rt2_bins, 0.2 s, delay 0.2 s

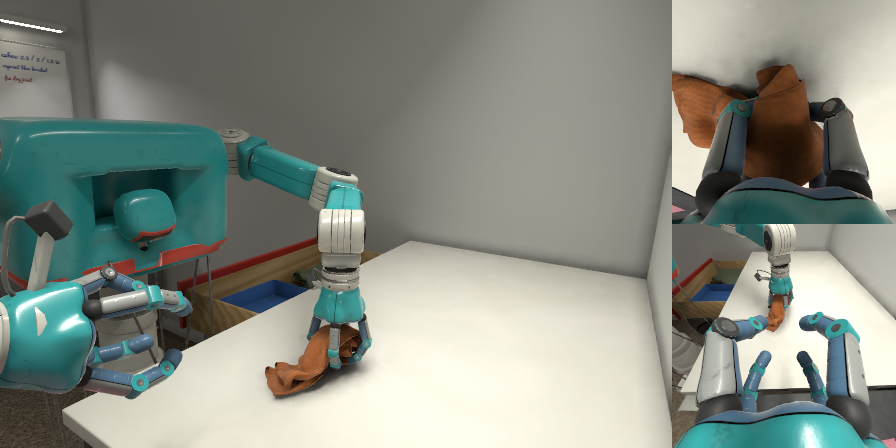R 554 -240 998, -1 96 -28, 71 -19 -68, 50, tips 0 -32 123, 31 0 123, 0 31 123, -31 0 124. L 537 76 817, 0 -1 -100, -41 91 -1, 22, tips 0 19 121, 17 0 120, 0 -16 120, -17 0 119. Base. Camera 899 -435 1177, -58 79 -21, 81 59 2

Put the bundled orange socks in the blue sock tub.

0 128 128 128 128 128 128 155 128 128 128 128 128 128 128 128 128 128 128 128 128 128 141 128 128 128 202 128 128 128 128 128 128 128 127 129 127 128 129 128 128 128
